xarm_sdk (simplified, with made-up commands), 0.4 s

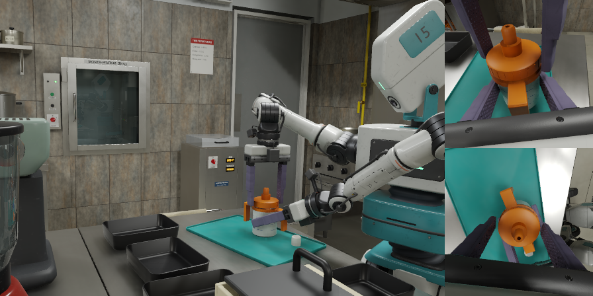R 363 -310 108, 0 0 -100, -93 38 0, 87. L 363 -313 47, 12 -90 -42, -99 -13 0, 70. Base. Camera 1259 426 407, -69 -71 -13, -72 69 3
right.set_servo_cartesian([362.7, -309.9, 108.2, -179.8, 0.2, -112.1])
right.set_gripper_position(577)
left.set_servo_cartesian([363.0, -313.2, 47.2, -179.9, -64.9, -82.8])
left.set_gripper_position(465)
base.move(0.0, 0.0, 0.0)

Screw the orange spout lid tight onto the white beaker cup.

right.set_servo_cartesian([362.3, -309.7, 108.0, -179.9, 0.1, -78.1])
right.set_gripper_position(457)
left.set_servo_cartesian([362.9, -313.2, 47.2, -180.0, -64.9, -82.7])
left.set_gripper_position(405)
